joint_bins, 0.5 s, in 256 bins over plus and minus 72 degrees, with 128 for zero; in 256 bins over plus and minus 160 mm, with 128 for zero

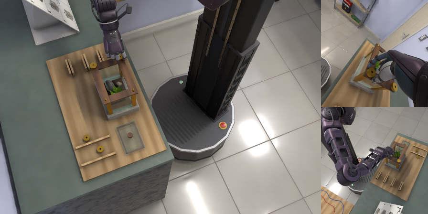R joints 68 60 -108 121 55 -29 8, 363 -117 1040, -1 0 -100, 42 91 0, 6, tips -3 25 105, 27 51 106, 6 37 60, -8 35 54, -18 33 49. Torso joints 901. Base. Camera 697 476 2066, -28 -31 -91, -77 64 2

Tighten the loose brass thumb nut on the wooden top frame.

128 128 128 128 128 128 128 0 135 131 128 123 124 127 128 128 128 128 128 128 128 128 128 128 128 128 128
